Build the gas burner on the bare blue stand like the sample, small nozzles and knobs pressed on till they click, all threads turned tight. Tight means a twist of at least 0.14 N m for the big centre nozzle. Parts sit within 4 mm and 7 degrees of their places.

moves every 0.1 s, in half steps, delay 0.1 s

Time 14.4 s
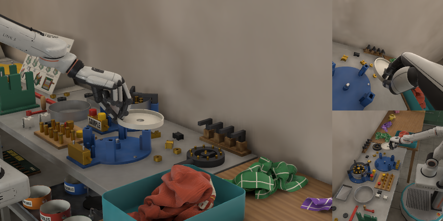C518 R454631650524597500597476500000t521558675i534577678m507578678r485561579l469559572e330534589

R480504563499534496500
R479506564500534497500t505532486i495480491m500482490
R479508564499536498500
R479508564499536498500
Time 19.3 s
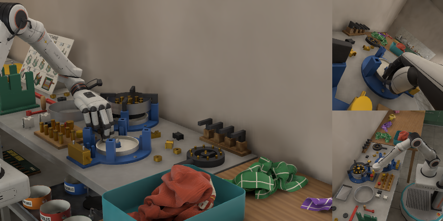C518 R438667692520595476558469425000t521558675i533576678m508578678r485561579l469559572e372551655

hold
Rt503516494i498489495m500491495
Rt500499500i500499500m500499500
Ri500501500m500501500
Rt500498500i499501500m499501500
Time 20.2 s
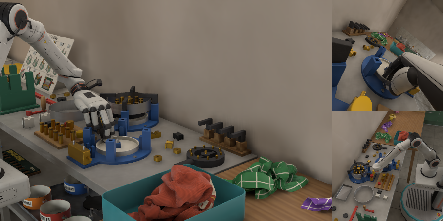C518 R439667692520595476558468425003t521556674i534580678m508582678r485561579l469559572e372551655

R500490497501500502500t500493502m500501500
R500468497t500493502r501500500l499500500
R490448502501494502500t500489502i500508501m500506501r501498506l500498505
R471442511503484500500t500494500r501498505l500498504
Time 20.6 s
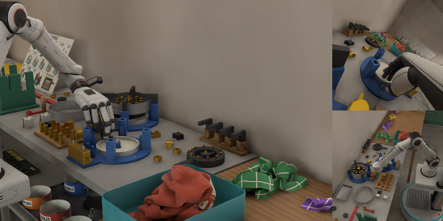C518 R438662693520595476560469426015t521548676i533584678m508585678r486560581l468558573e370548652

R455450519504474502500t500496500r500500507l501498508
R450466526503470505500i500501500r499499506l501499504
R448478527505468507500r499500505
R448482527505468507500l501500502
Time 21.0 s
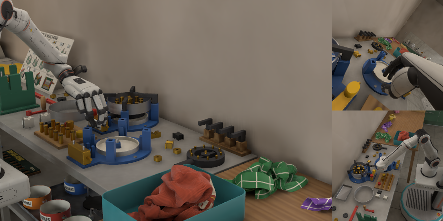C518 R428654698521596484575473440024t521544676i533589678m508589678r486558589l469556580e362541644

R447486525505468507500r500500503
R446490528505468507500l501500502
R448492527505468507500r500499502l500500503
R448494527503468508500r500499502
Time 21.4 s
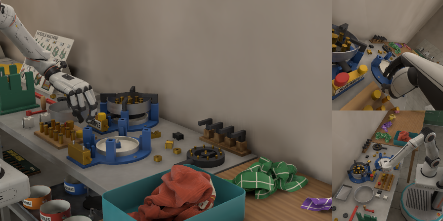C518 R416652705520598491589478459024t521543676i533589678m508589678r486558592l470556583e356537636

R450496526503468508500l500499502
R451496527503468508500l501499501
R451494527503468508500
R449494528501468509500
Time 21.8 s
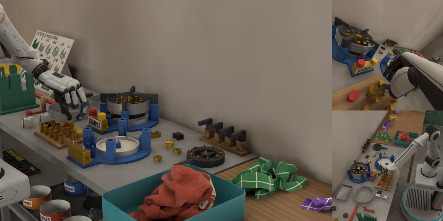C518 R405651712517599497597483481024t521543676i533589678m508589678r486557594l470555585e353535630

R449496528501468509500
R449496528501466509500
R451496527501468509500
R451494527501468509500
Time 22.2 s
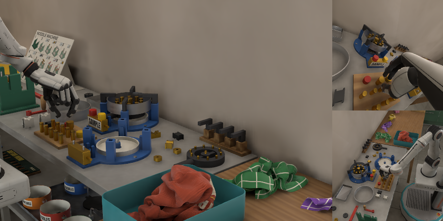C518 R393651719511599500599489506024t521543676i533589678m508589678r486557594l470555585e351533625

R451496527501468509500
R451498527500468507500
R462504522500476507500
R479514512501486504500
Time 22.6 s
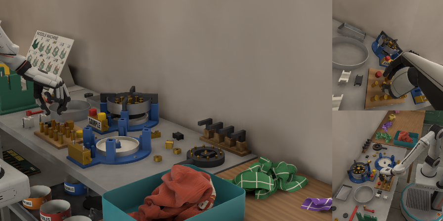C518 R383651725506600501596494527024t521543676i533589678m508589678r486557594l470555585e350533623

R493518505500494503500
R500512500501498502500
hold
hold
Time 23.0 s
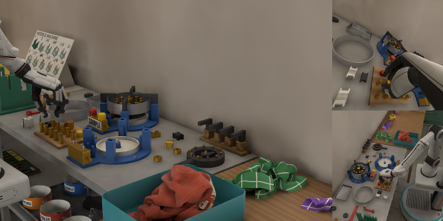C518 R382654726505600502595495530024t521543676i533589678m508589678r486557594l470555585e350533624

R500498497
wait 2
R502516506
R502534513
R501542509
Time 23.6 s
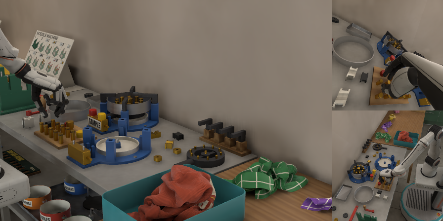C518 R382656727505600502595495530024t521543676i533589678m508589678r486557594l470555585e350534628

R501534502
R500518497
hold
hold
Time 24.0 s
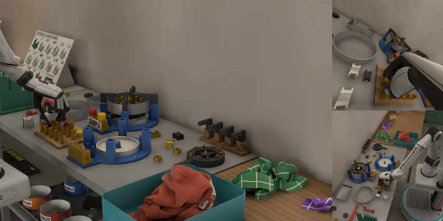C518 R382663728505600502595495530024t521543676i533589678m508589678r486557594l470555585e350535631

Rt500502501i500496500m501497500
Rt500504501i500494500m501494500
Rt500505500i500494500
Rt500506500i500494500m500494500
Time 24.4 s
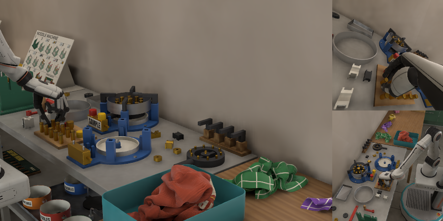C518 R382662727505600502595495530015t521547677i533583679m509584678r486557594l470555585e350535631

Rt500506500i500494500m500494500
Rt500505500i500493500m500494500
Rt500500499i500498499m500494499
Rt501506498i499496498m499498498
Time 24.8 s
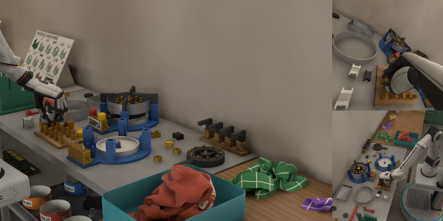C518 R382662727505600502595495530007t520549677i534579679m509578679r486557594l470555585e350535631

Rt502514496i499494497m499496497r500500497l500501497
Rt502517496i499493498r500500496l501500496
Rt502515496i498492498r500500496l501501496
Ri497491497m500496498r500500496l501501496
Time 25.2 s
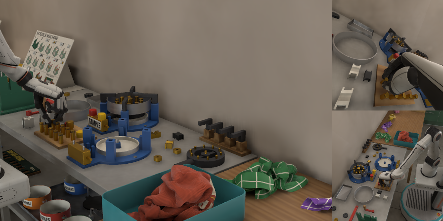C518 R382662727505600502595495530003t520554677i535580679m509577677r486557590l470556581e350535631

Rt502512496i497489496r500500496l501501496
Rr500501496
Rr500501496l500501497
R500496497
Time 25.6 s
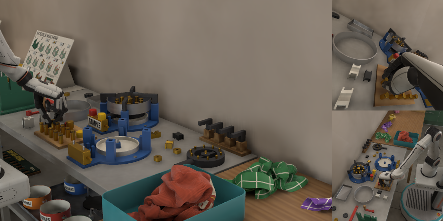C518 R382662727505600502595495530003t520553677i534579679m509577677r486558585l470557576e350535631

R500474497t503513496m500496499r499501496l500501497
R500448497
R508426494r500501497l500501498
R522420487t503512496r500502498l500501498
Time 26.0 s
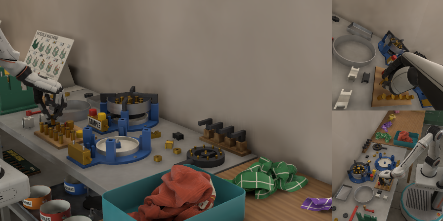C518 R382653727505600502595494530003t520553677i534579679m509576677r486559581l469559573e350533625

R555440474498502501500t503514495
R583470461500504500500t503516495i497489496m500495498r499502499
R595488455500504500500t503518494i497488495
R598488451
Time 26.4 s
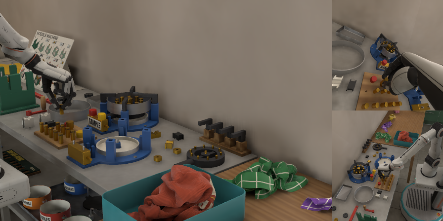C518 R397645720504600502596495529003t520553676i534579679m509576677r485561580l469559572e352531615

R598488451500504497500
R598490451500506497500
R597490454
R597490454500504497500
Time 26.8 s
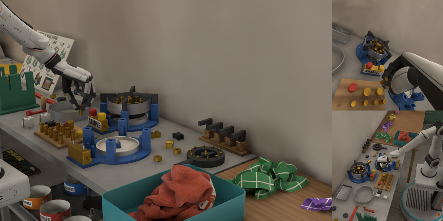C518 R418642711504600502596496526003t520553676i534579678m509576677r485561580l469559572e353531610

R597492454500504497500
R599492453500504497500
R599494453500504497500
R597494454499504496500
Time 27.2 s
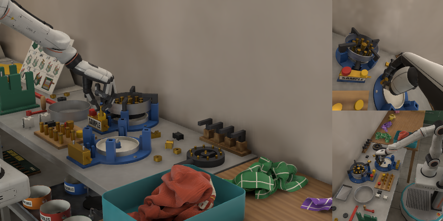C518 R439641701504600502597496524003t520553676i534579678m509576677r485561580l469559572e355531610

R596496452499506496500
R596498452
R597500454500504497500
R597500454500504497500
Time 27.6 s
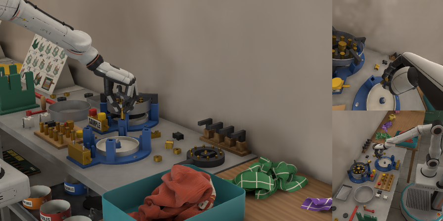C518 R460641691504600502598495521003t520553676i534579678m509576677r485561580l469559572e360531613

R597500454500504497500
R599498453500504497500
R599498453500504497500
R597500454500504497500
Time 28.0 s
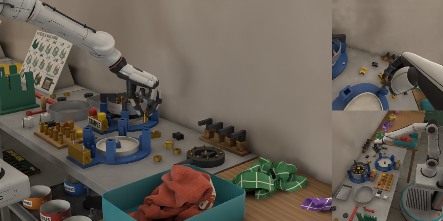C518 R481640682504600502598495519003t520553676i534579678m509576677r485561580l469559572e370533616

R596504452499506496500t504517494i497487495
R596508452
R597512454500504497500
R595514455500504497500
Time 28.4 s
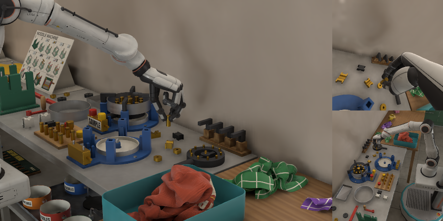C518 R500642673505600502599495516003t521553676i535579678m509576677r485561580l469559572e379536618

R593516454500504497500
R585518457500504497500
R563518468
R538516481
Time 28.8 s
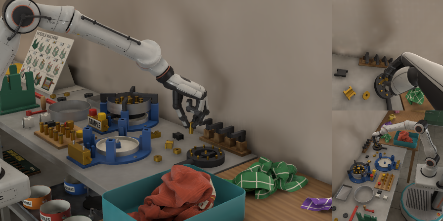C518 R519646664504600502599495514003t521553676i535579678m509576677r485561580l469559572e392543619

R517510493499502496500
R503506498
R497502500
hold
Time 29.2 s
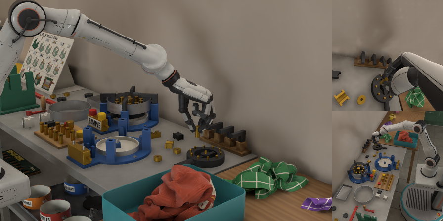C518 R522648663506600502599494513003t521553676i535579678m509576677r485561580l469559572e396545619

hold
hold
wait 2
R498498501t505517495i496486495
R497498502
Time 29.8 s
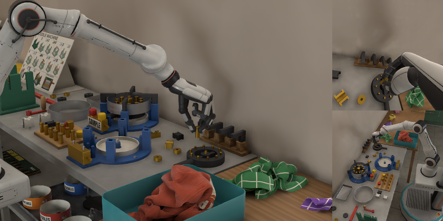C518 R522648663506600502599494513003t521553676i535579678m509576677r485561580l469559572e396545619

hold
hold
hold
R491514504500500497500
R481530508500500493500
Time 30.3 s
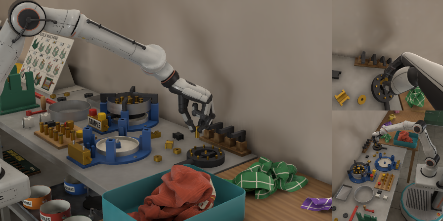C518 R522648663507600502599493513003t521553677i535579679m509576677r485561580l469559572e396545620

R483542507501500494500
R492542503
R497538500
R496532498
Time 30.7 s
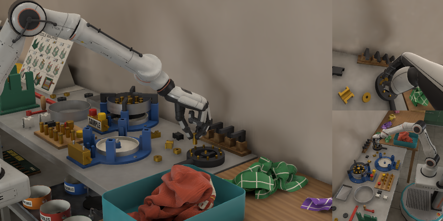C518 R520657664509600502599491513003t521553677i535579679m509576677r485561580l469559572e397546621

R496518498
hold
R497506500
R497500500
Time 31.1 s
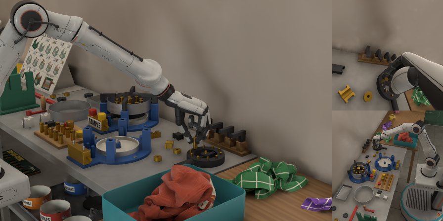C518 R520659664510599502599490513003t521553676i535579679m509576677r485561580l469559572e398546621

hold
R497500500
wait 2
Rt502509497i498493497m500498499
Rt500501500i500499500m500499500
Rt500499500i500501500m500501500
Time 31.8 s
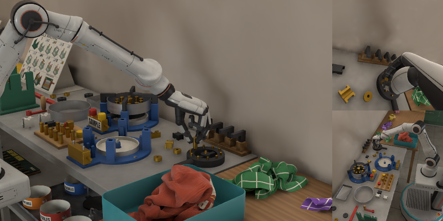C518 R520659664510600502599490513004t521552677i535580679m509576677r485561580l469559572e398546621

Rt500498500i500501500m500502500
Rt500498500i499502500m500503500
Rt500498500i499502500m500504500
Rt501494500i499508499m500510500r500497504l501498505
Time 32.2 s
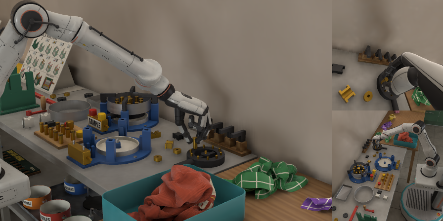C518 R520659664509600502599491513010t521550677i534583679m509579677r485561580l469559572e398546621

Rt501496500m500511501r501495505l500498505
R500496500i500505499r500498508l501498508
Ri500499500m500501501r500499505l501499506
R499484498i500498500m500498500r500499504l500500504
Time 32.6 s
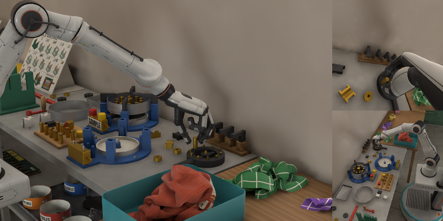C518 R520659665509600502599491513022t521546677i534589678m509589678r486557588l469556580e398546621

R497462500r500500503l500500502
R483444504t500498500i500502500m500501500r500500503l501500502
R459440514i500502500r500500503
R433454523r500500503l501499502
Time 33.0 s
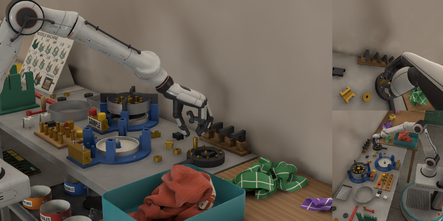C518 R516650666510600502599490513023t521544677i534589678m509589678r486556592l470556583e392542619

R411476531498498501500r500501502
R400496536
R399500537500498503500
R400500536
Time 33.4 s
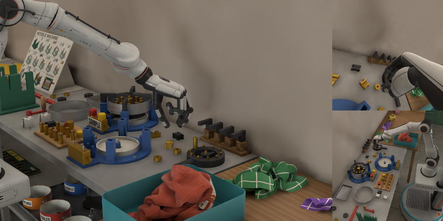C518 R496646673510599502598490514024t521544677i534589678m509589678r486557594l470555585e378536618

R398500535500498503500
R397500538
R399500537501498504500
R400500536501496504500
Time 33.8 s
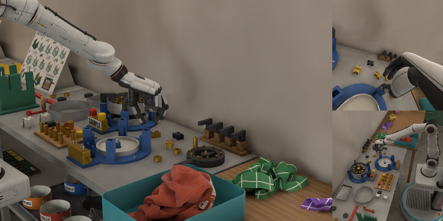C518 R475646681510600502598490515024t521544677i534589678m509589678r486557594l470555585e366532615

R398500535
R398500535499498506500
R399502537
R399502537
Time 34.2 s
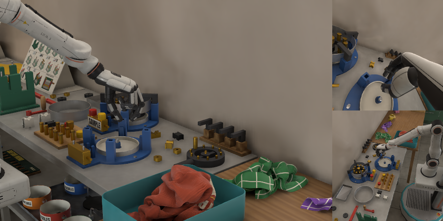C518 R453645689509600502598491517024t521544677i534589678m509589678r486557594l470555585e357531610

R399502537500498503500
R400504536501496504500
R398506535499496506500
R398506535
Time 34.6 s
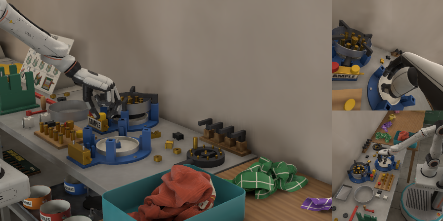C518 R432646696508600502598491518024t521544677i534589678m509589678r486557594l470555585e352530607

R399508537
R399508537501498504500
R399508537499496506500
R400508536
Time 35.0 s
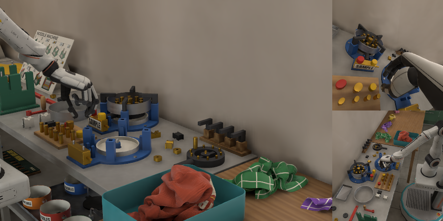C518 R410647704508600501598492519024t521544677i534589678m509589678r486557594l470555585e351530607

R402508537
R400508536501496504500
R400508536
R400508536499498506500
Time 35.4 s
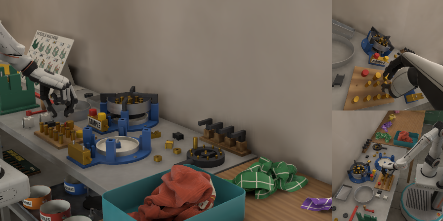C518 R389649712507600502598492521024t521544677i534589678m509589678r486557594l470555585e350531612

R405510535499498506500
R424514527
R454522515
R482520505
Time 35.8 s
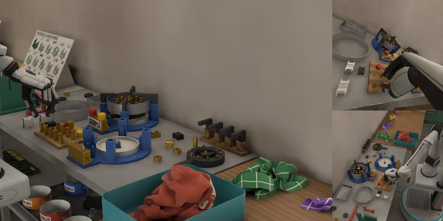C518 R373651717507600501597493521024t521544677i534589678m509589678r486557594l470555585e348531618

R496514501
hold
hold
hold
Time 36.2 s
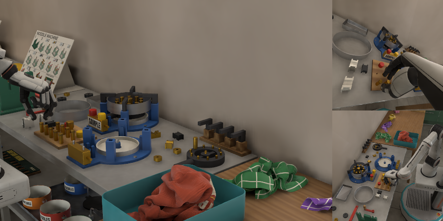C518 R372654718505600501598495521024t521544677i534589678m509589678r486557594l470555585e348532620

hold
R502500499
R503500498
hold
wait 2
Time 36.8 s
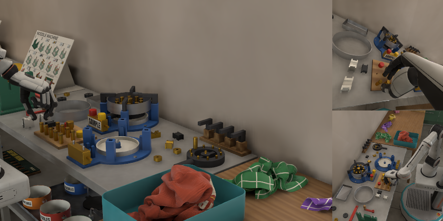C518 R372654718505600501598495522024t521544677i534589678m509589678r486557594l470555585e348532620

R499518506
R499536513
R501542509
R501534502
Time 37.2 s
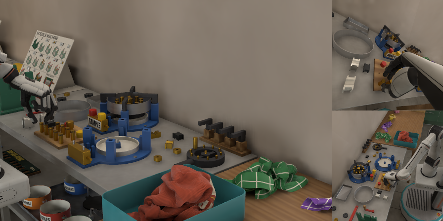C518 R372660720505600501598495522024t521544677i534589678m509589678r486557594l470555585e347533626

R500520497
hold
hold
Rt500503500i500497500m500496500
Rt500505500i500495500m500494500
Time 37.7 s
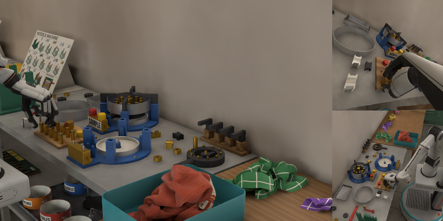C518 R372663720505600501598495522024t521544677i534589678m509589678r486557594l470555585e347534628

Rt500505500i500495500m500494500
Rt500505500i500495500m500494500
Rt500505500i500495500m500494500
Rt500505500i500495500m500494500
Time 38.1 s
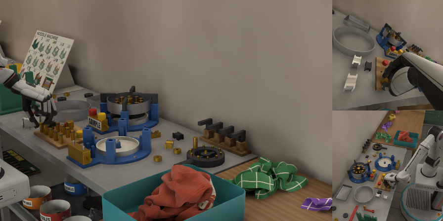C518 R372663720505600501598495522010t522550677i534583678m509581678r486557594l470555585e347534628

Rt500500499i500499500m500494500
Rt500505498i499498499m500498498
Rt501512496i498495498m499496497r500500496l500501497
Rt501514496i499494498m499496497l501500496
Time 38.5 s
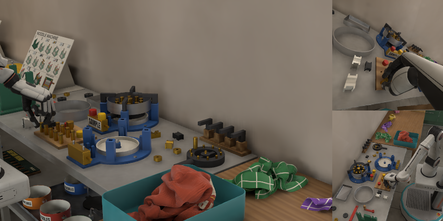C518 R372663720505600501598495522006t522551676i534581678m509577678r486557594l470556584e347534628

Ri499494498r500500496l501501496
Ri499493498r500500496l501501496
Rm500496498r500500496
Rt502512496i498492497r500501496l500501497
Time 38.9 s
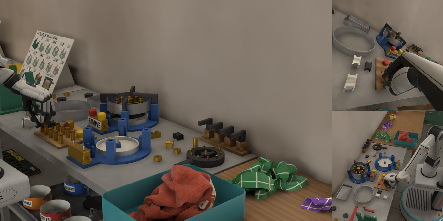C518 R372663720505600501598495522004t521553676i534581678m508576677r486557588l470557579e347534628

Rr500501496l500501497
R502494499t502513496i498491497r500501496l500501497
R502472499m500495498r499501496l500501497
R503446498l500501497
